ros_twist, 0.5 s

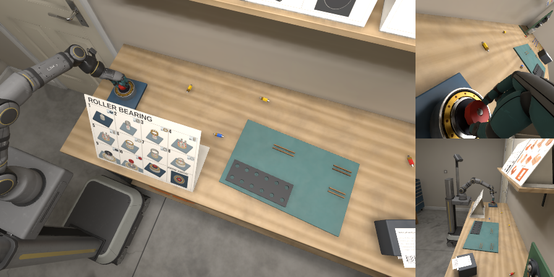R 577 -161 952, 0 0 -100, 21 -98 0, 15, tips 8 20 104, 12 57 105, 6 38 53. Base. Camera 166 -773 1871, 32 18 -93, 37 -93 -5

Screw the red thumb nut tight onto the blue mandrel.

twist: {linear: {x: 0.002, y: -0.001, z: -0.001}, angular: {x: -0.01, y: -0.02, z: -0.51}}
gripper: {position: 0.001}
thumb: {thumb_x: 0.002, thumb_y: 0.001, thumb_z: -0.002}
index: {index_x: -0.001, index_y: 0.002, index_z: 0.002}
middle: {middle_x: 0.000, middle_y: 0.000, middle_z: 0.000}
cmd_vel: {linear: {x: 0.000, y: 0.000}, angular: {z: 0.000}}
